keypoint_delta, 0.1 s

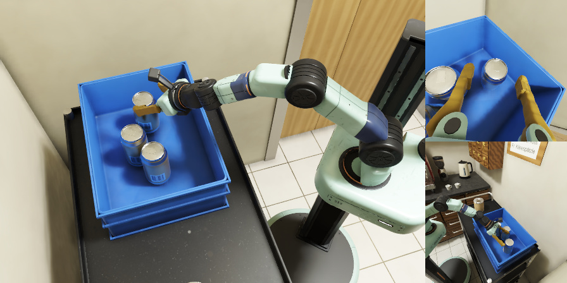R -159 751 648, -67 59 46, 57 0 82, 82. Camera 1754, 0 82 57, 100 1 0

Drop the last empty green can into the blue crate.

R520457486489500485510500515
